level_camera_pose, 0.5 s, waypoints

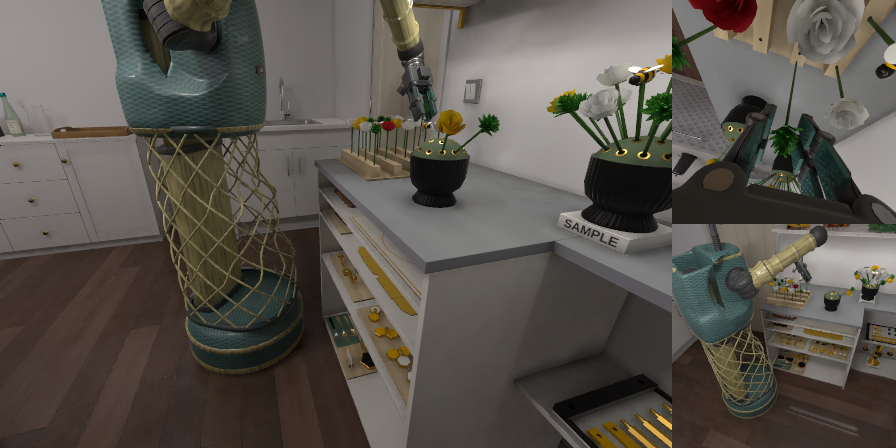R 280 61 1017, 15 82 -55, 96 2 28, 31. Base. Camera 1146, 0 40 92, 100 1 0
R570515504515582445596502528031 B500500500

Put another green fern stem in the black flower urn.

R596512461485590459581535547030
